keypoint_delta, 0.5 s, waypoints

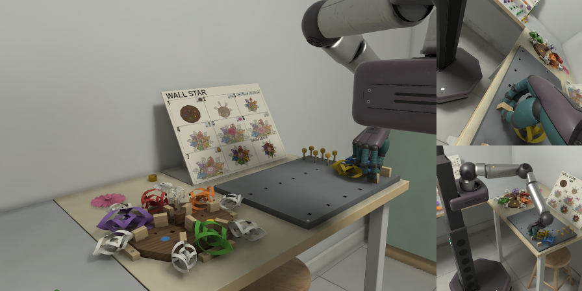R 414 312 908, 0 100 0, -77 0 -64, 8, tips 15 35 124, 24 58 125, 6 58 125, -10 41 65, -21 39 59. Base. Camera 339, -1 24 97, 100 3 0

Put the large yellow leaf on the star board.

R500488500494500495506500505t501515495i499493498m500493497r500500494l501501495 B500499500
